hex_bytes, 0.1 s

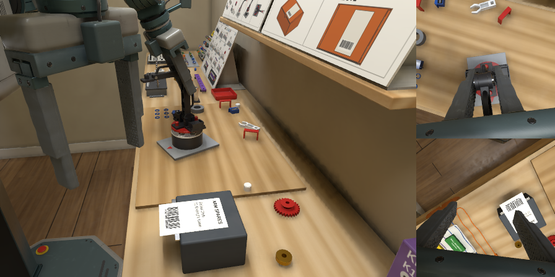R -131 187 306, 0 100 0, 51 0 86, 97. L -57 244 748, 34 91 22, 55 0 -83, 30. Camera 433, 0 47 88, 100 0 0

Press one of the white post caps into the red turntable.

8008008008008008003DE7FE7FC7EB800800800C4F
